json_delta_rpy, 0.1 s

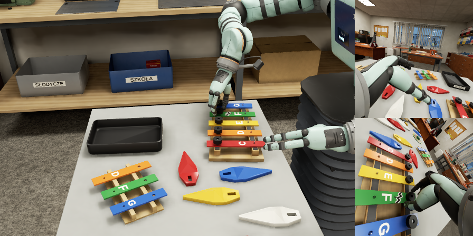R 481 24 848, -1 0 -100, 73 68 -1, 18, tips 13 18 105, 13 61 105, 5 36 62. L 417 357 964, 58 -65 -49, -81 -51 -29, 81, tips 13 10 103, 18 -89 104, 3 -89 105. Camera 669 954 1395, -6 -85 -52, -100 9 -4

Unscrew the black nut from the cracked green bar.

{"right": {"position": {"x": 0.5, "y": -0.4, "z": -0.1}, "rotation": {"roll": 0.2, "pitch": 0.1, "yaw": -12.4}}}
